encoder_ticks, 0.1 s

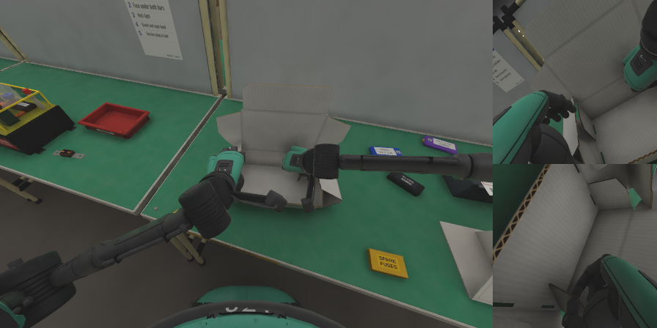R joints 85 53 -109 117 30 -58 13, 484 -180 48, 39 -53 -75, 52 80 -29, 0, tips 20 36 106, 19 51 107, 6 45 63, -10 43 56, -22 42 51. L joints 27 32 -59 137 -12 -88 63, 395 20 135, 33 -10 -94, -94 5 -33, 85, tips 15 3 125, 21 -97 125, 4 -97 126, -13 -97 122, -27 -95 107. Torso joints 280. Base. Head 0 46. Camera 116 1 529, 63 0 -77, 0 -100 0
3016,2652,812,3383,2385,1392,2195,0,20,36,106,19,51,107,6,45,63,-10,43,56,-22,42,51,2357,2408,1376,3607,1912,1044,2768,85,15,3,125,21,-97,125,4,-97,126,-13,-97,122,-27,-95,107,280,0,0,2048,2049,2569

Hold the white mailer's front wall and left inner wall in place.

3011,2647,806,3372,2389,1397,2189,0,20,58,91,24,31,91,6,45,63,-10,42,56,-21,41,52,2314,2451,1312,3603,1738,1082,2866,89,15,6,125,21,-99,125,4,-99,126,-13,-100,121,-28,-100,105,279,0,0,2048,2050,2569
